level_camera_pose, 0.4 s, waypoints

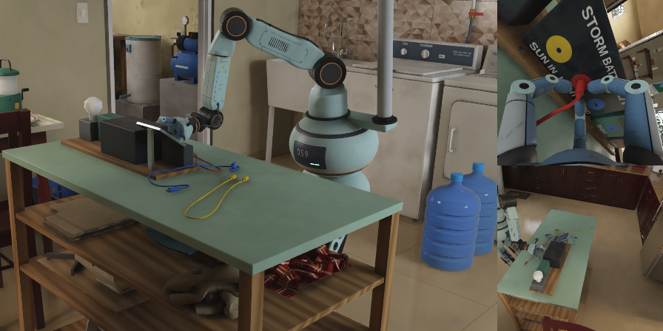R -304 509 2005, -70 17 -69, -67 -50 56, 28, tips 0 -22 133, 18 11 132, -20 11 133. Base. Camera 565, 1 28 96, 100 -3 0
R424627751430517431433450556028t500500500i500500500m500500500 B500500500

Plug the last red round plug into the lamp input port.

R430610756438544435422457545028i501501500m499501500
